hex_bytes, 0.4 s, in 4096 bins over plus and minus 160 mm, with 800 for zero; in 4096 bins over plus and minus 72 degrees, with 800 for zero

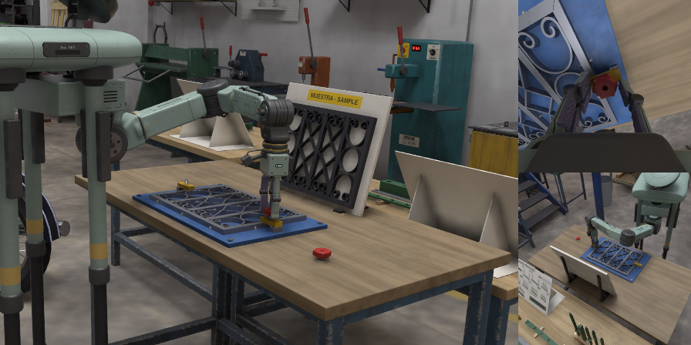R 51 452 1617, 0 100 0, 25 0 -97, 48. Base. Camera 1359, 1 22 98, 100 -4 0

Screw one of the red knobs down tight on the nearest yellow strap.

8068017F98017FF395993800800800
